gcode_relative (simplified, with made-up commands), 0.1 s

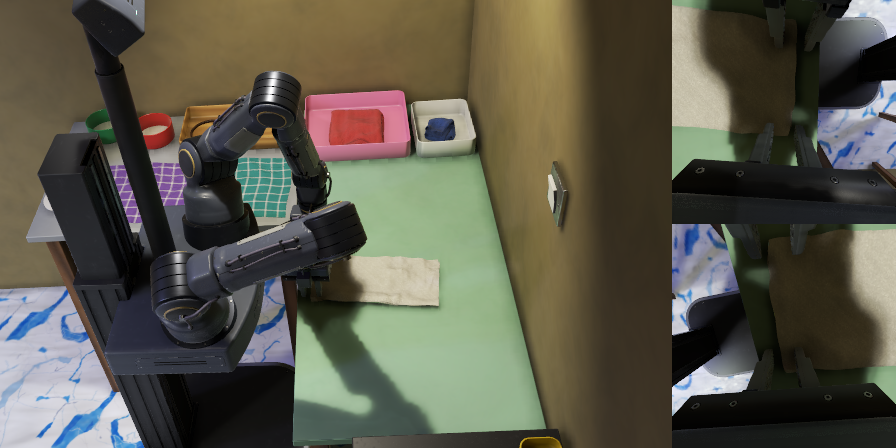R 285 38 14, 4 12 -99, 99 -10 3, 27. L 299 156 41, 1 -12 -99, -99 10 -3, 27. Base. Camera 435 -1176 1368, -5 73 -68, 100 1 -6

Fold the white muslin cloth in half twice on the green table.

T2 G91 G1 X-2.0 Y-1.8 Z-5.9 A-0.1 B-1.0 C0.0 S26.5
